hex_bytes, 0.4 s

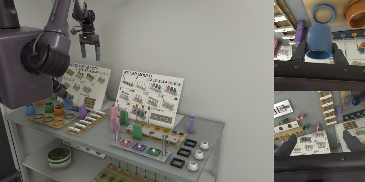R -255 308 1297, 0 100 0, -75 0 67, 110. L -440 607 1394, 38 85 37, -69 0 72, 56. Base. Camera 729, -1 37 93, 100 3 0

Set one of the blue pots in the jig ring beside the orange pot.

7FA7FF8028008008000008FD83F9B17F280D7E5948800800800
